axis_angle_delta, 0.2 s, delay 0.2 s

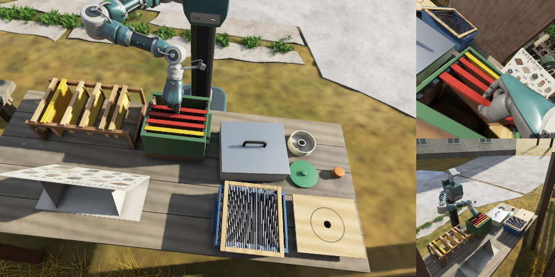R 524 -50 191, 0 0 -100, 100 0 0, 6, tips 16 32 124, 16 61 126, 6 45 63, -10 43 56, -22 42 51. Base. Camera 1144 87 1052, -50 0 -87, -9 99 5

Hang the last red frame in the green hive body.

position: 0.0 0.0 0.1; gripper: 1.2; thumb: 0.0 -0.3 0.0; index: -0.1 0.4 0.0; middle: 0.0 -0.1 0.0; ring: 0.0 0.0 0.0; little: 0.0 0.0 0.0
base: 0.0 0.0 0.0
